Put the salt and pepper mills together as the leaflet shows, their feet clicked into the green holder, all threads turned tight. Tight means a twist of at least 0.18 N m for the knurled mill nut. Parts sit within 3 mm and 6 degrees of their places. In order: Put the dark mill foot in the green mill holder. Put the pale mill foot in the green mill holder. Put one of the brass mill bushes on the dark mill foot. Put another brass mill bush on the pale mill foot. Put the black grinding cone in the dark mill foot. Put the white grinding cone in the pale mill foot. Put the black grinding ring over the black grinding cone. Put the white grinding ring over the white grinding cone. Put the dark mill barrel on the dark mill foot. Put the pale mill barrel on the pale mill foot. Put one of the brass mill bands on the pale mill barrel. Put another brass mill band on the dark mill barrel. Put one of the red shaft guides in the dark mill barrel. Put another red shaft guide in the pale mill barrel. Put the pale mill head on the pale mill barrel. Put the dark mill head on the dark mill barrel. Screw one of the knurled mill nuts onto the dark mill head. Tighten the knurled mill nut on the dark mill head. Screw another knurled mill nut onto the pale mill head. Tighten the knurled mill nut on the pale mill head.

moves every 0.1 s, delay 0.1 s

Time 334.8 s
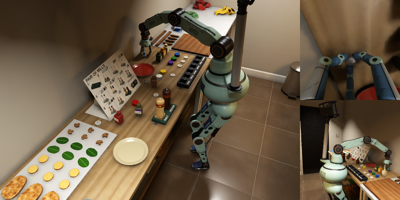C539 R492765738500600500541500409024t500487647i516509647m476514646e549664685

Rt500505500i495497500
R500498500t500502498i497498498m502498499
R500486500500497500500t500505497i494496496m508495498
R500472500500494500500t500506496i492495494m511494496
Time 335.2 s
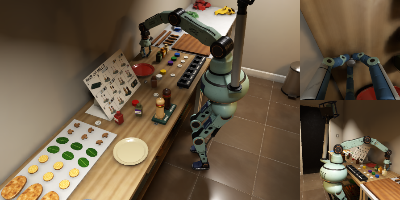C539 R492764738500600500541500409020t500490647i513508647m475515646e550662685

R501459498500491500500i492496495m511494496
R502453493500490500500
R503456481500491500500t500507496i491497496m511494496
R506462468500491500500
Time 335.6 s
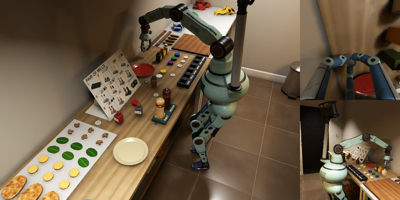C539 R492746736500600500553501415018t500490646i512506645m476514646e553649680

R508475457500492500500t500506497i492497496m510494496
R510486451500493500500t500506497i491496495m512493495
R510491448499493499500t500505498i492497496m510494496
R510493449499493499500t500506497i491496496m512493496
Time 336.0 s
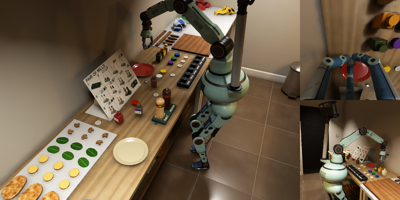C539 R496736716499600501563501422018t500491646i512507646m476514646e558632667

R510494449499493499500t500507496i489496495m513493495
R510493448500492500500t500507497i491497496m512494496
R510493448500492500500i489496495m513493495
R511494447499491499500t500508496i488495494m515492494
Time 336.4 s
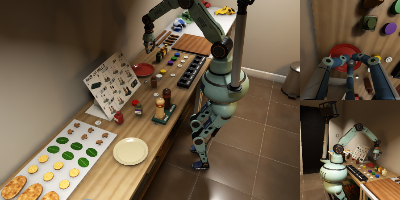C539 R501733693499600501572501430018t500491646i512507646m476514646e564621654

R510494449499491499500
R510494449499490500500
R510493448499489500500
R510493448499489500500
